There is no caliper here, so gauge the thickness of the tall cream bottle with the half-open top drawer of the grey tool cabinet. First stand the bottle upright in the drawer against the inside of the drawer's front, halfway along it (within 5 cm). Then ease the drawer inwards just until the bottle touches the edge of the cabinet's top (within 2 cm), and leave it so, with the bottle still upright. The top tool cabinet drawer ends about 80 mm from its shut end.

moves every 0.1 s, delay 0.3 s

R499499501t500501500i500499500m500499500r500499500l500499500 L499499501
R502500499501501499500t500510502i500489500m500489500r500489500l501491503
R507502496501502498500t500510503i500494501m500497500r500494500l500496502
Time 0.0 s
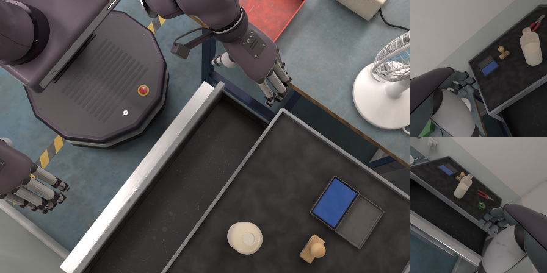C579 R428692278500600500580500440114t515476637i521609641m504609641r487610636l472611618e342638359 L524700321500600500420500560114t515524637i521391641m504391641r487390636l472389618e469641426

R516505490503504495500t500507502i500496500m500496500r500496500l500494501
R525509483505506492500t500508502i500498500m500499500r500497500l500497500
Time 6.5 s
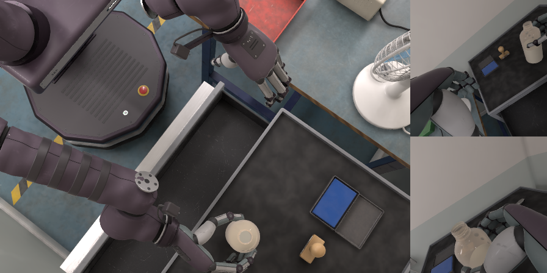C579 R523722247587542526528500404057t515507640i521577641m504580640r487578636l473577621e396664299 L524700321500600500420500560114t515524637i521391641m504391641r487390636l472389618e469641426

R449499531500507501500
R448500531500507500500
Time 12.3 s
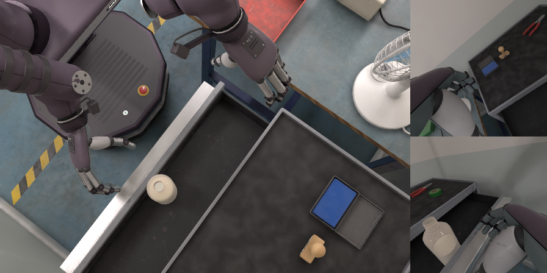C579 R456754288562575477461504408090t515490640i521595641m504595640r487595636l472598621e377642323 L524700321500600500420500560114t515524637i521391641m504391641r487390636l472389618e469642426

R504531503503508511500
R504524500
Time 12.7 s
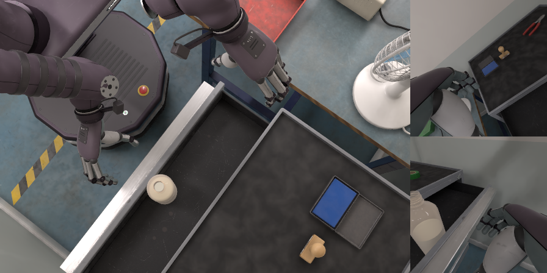C579 R455766291544586474448501414090t515490640i521595641m504595640r487595636l472598621e391649315 L524700321500600500420500560114t515524637i521391641m504391641r487390636l472389618e469641426

hold
hold
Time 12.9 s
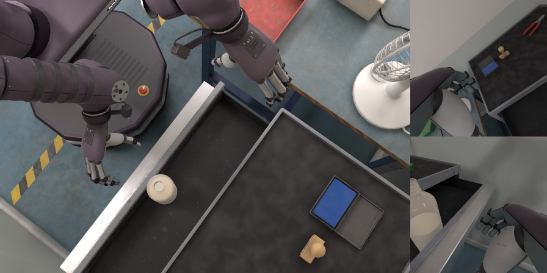C579 R456769291542587474447500415090t515490640i521595641m504595640r487595636l472598621e394650313 L524700321500600500420500560114t515524637i521391641m504391641r487390636l472389618e469641426

R501499499
R503499498
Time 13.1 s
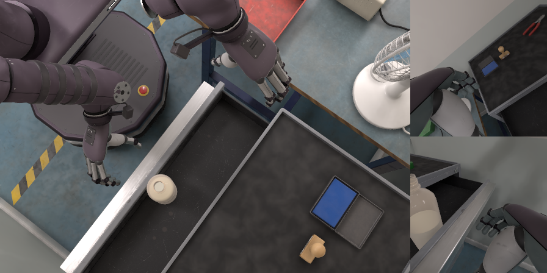C579 R456770291542587473447500415090t515490640i521595641m504595640r487595636l472598621e395651312 L524700321500600500420500560114t515524637i521391641m504391641r487390636l472389618e469641426

R507499495
R509499494
R512499491
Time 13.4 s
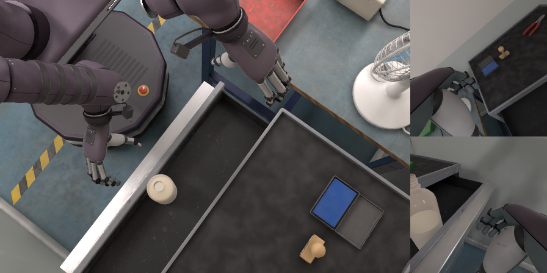C579 R456770290543587473447500415090t515490640i521595641m504595640r487595636l472598621e395651312 L524700321500600500420500560114t515524637i521391641m504391641r487390636l472389618e469641426

R515499489
R519500487500500500500
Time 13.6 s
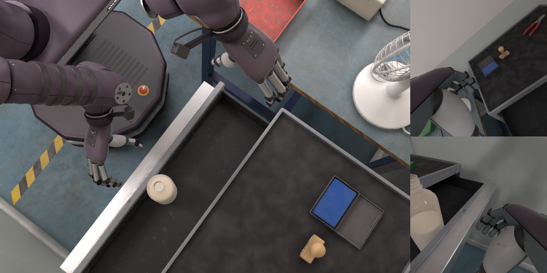C579 R458770289542587473447500415090t515490640i521595641m504595640r487595636l472598621e396652312 L524700321500600500420500560114t515524637i521391641m504391641r487390636l472389618e469641426

R520500486
R519499486i503501500
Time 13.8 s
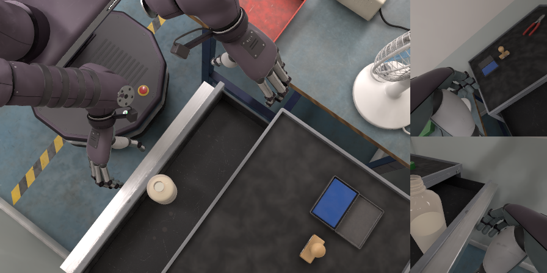C579 R459770288542587473447500415089t515490640i519594640m504595640r487595636l472598621e397653311 L524700321500600500420500560114t515524637i521391641m504391641r487390636l472389618e469641426

R519499486
R519499486
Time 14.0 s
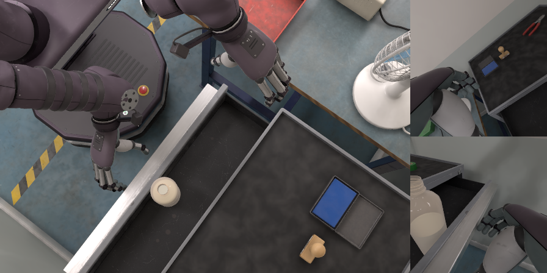C579 R462770286542587473446500416089t515490640i519594640m504595640r487595636l472598621e399654310 L524700321500600500420500560114t515524637i521391641m504391641r487390636l472389618e469641426

R519499487i503501500
R518499488
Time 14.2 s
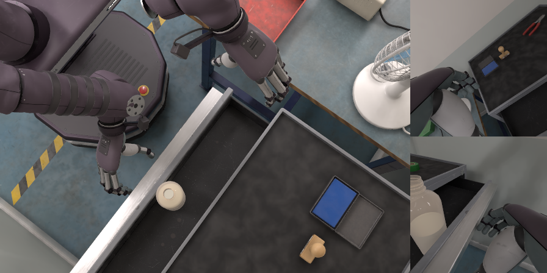C579 R465770283541587473446500416089t515490640i520594640m504595640r487595636l472598621e400655310 L524700321500600500420500560114t515524637i521391641m504391641r487390636l472389618e469641426

R516499489i503502501e504508493
R513498491
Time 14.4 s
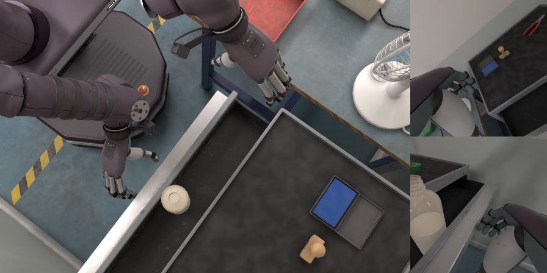C579 R468770282541587473446500416089t515490640i520594640m504595640r487595636l472598621e400656309 L524700321500600500420500560114t515524637i521391641m504391641r487390636l472389618e469641426

R510498493
R508499495i503502500
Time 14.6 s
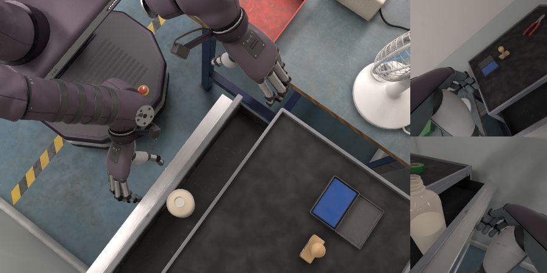C579 R471770279541587473446500416090t515490640i521594640m504595640r487595636l472598621e402657308 L524700321500600500420500560114t515524637i521391641m504391641r487390636l472389618e469642426

R506499496
R505499497
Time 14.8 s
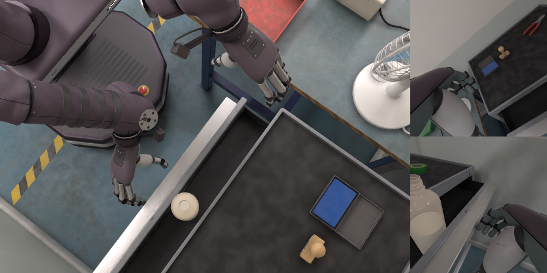C579 R473770278541587473446500416090t515490640i521594641m504595640r487595636l472598621e402658307 L524700321500600500420500560114t515524637i521391641m504391641r487390636l472389618e469642426

R505498497
Ri502502500
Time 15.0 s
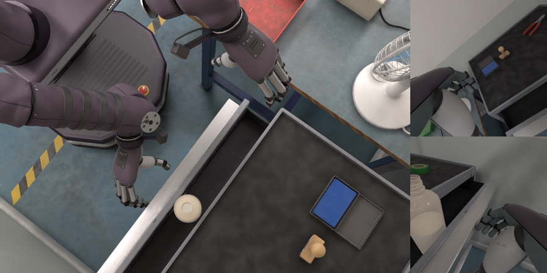C579 R474770277541587473446500416090t515490640i521594641m504595640r487595636l472598621e403659307 L524700321500600500420500560114t515524637i521391641m504391641r487390636l472389618e469642426

Ri502502500
hold
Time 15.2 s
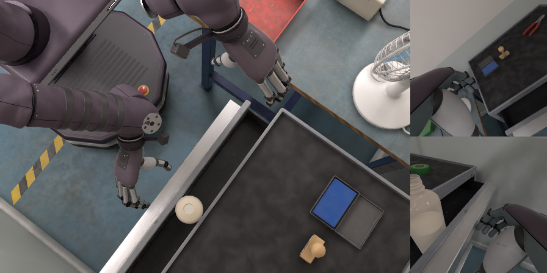C579 R475770276541587473446500416090t515490640i522594641m504595640r487595636l472598621e403659307 L524700321500600500420500560114t515524637i521391641m504391641r487390636l472389618e469642426

hold
R499499502
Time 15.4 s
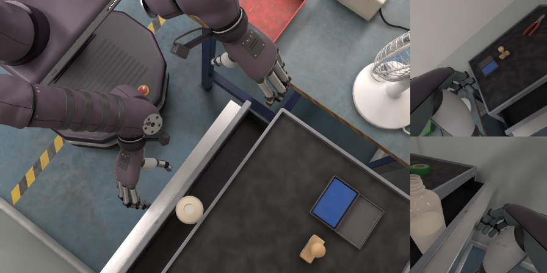C579 R475770276541587473446500416089t515490640i521594641m504595640r487595636l472598621e403659307 L524700321500600500420500560114t515524637i521391641m504391641r487390636l472389618e469642426

R494498505t500494500i503509500m500506500r500507500l500506500
R486495511t500491499i503515499m500510500r500510500l500511498
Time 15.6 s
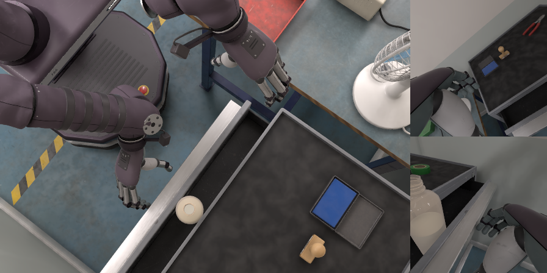C579 R475770276541587473446500416089t515490640i520594641m504595640r487595636l472598621e403659307 L524700321500600500420500560114t515524637i521391641m504391641r487390636l472389618e469642426

R478490517i501514499l500509499
R471482523t500495499i498503500l500503500
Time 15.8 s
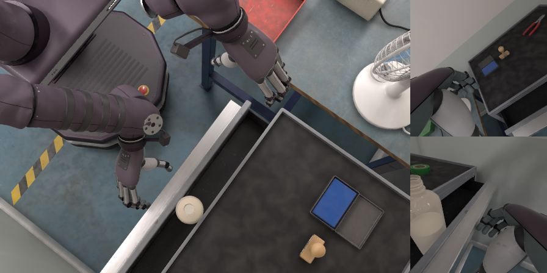C579 R475770276541587473446500416090t515490640i521594641m504595640r487595636l472598621e403659307 L524700321500600500420500560114t515524637i521391641m504391641r487390636l472389618e469642426

R468474525
R470466524t500499500i498496500
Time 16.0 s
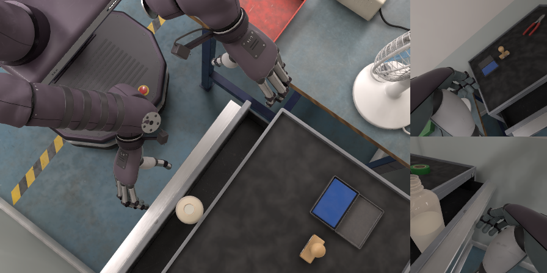C579 R473769278542587473447500415106t515483640i523605640m504602640r487603636l472606620e401657308 L524700321500600500420500560114t515524637i521391641m504391641r487390636l472389618e469642426

R473462521i499498500
R478462517
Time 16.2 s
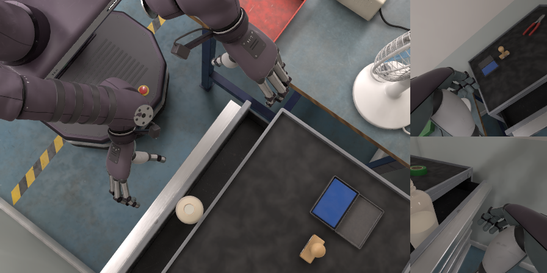C579 R468766282542587473447500415111t515480639i522608640m504604640r487605636l472608620e396652311 L524700321500600500420500560114t515524637i521391641m504391641r487390636l472389618e469642426

R482465514
R488473510
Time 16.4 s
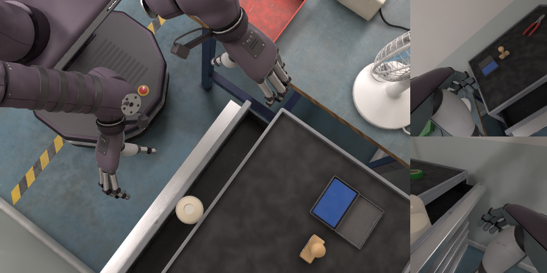C579 R464762285542587473447500415111t515479639i521606641m504604640r487605636l472607621e393650313 L524700321500600500420500560114t515524637i521391641m504391641r487390636l472389618e469642426

R492481507
R496489504
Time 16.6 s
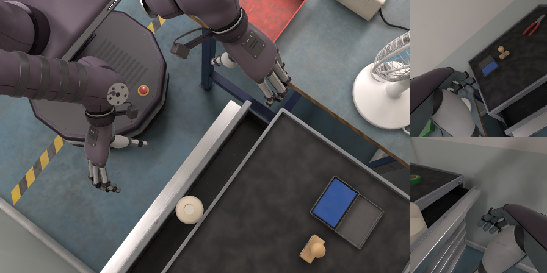C579 R459755288542587473447500415110t515480639i521605640m504604640r487605636l472606621e386645318 L524700321500600500420500560114t515524637i521391641m504391641r487390636l472389618e469642426

hold
R499498501
